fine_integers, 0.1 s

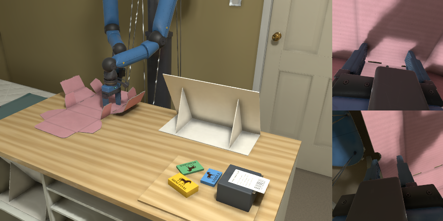R 331 -18 39, 27 -1 -96, 96 -3 27, 39. L 481 82 15, 0 0 -100, -100 3 0, 83. Base. Camera 1669 1103 737, -78 -45 -44, -51 86 0
33145,-1839,3853,21012,20444,2764,3885,48140,8190,1494,21905,-22513,27,8307,0,0,0

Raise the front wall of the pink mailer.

34741,-1670,5931,21181,20610,2548,3800,47919,8270,871,21818,-22587,17,8355,17,0,0
